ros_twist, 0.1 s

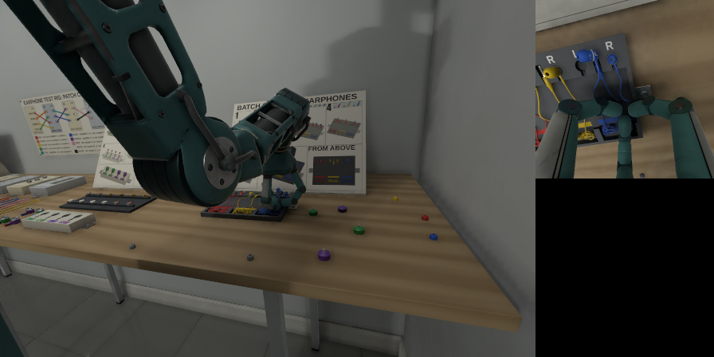R 331 355 9, 0 0 -100, 28 -96 0, 11, tips 0 -13 137, 13 7 136, -12 7 137. Base. Camera 195 -172 255, 20 93 -30, 97 -24 -10

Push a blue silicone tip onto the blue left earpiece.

twist: {linear: {x: 0.000, y: 0.000, z: 0.000}, angular: {x: 0.00, y: 0.00, z: 0.00}}
gripper: {position: 0.002}
thumb: {thumb_x: 0.000, thumb_y: 0.011, thumb_z: 0.000}
index: {index_x: -0.010, index_y: -0.005, index_z: 0.000}
middle: {middle_x: 0.011, middle_y: -0.006, middle_z: 0.000}
cmd_vel: {linear: {x: 0.000, y: 0.000}, angular: {z: 0.00}}
